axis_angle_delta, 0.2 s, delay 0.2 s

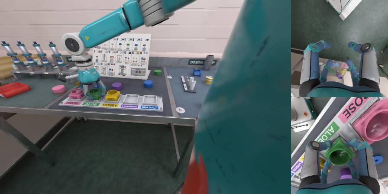R 551 -249 30, 0 0 -100, 53 -85 0, 48, tips 0 -31 123, 31 0 123, 0 30 123, -30 0 123. L 333 217 136, 1 0 -100, -100 1 -1, 59, tips 0 36 123, 36 0 123, 0 -36 123, -36 0 123. Base. Head -54 34. Camera 128 -72 284, 48 -67 -57, -81 -58 0

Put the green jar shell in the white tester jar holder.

right position: 0.0 -0.1 0.0; rotation: -0.04 0.05 -1.00 0.5; gripper: 4.7; thumb: 0.0 -0.1 0.0; index: 0.1 0.0 0.0; middle: 0.0 0.1 0.0; ring: -0.1 0.0 0.0
left position: 0.0 0.0 0.0; gripper: 6.0; thumb: 0.0 0.0 0.0; index: 0.0 0.0 0.0; middle: 0.0 0.0 0.0; ring: 0.0 0.0 0.0
base: 0.0 0.0 0.0
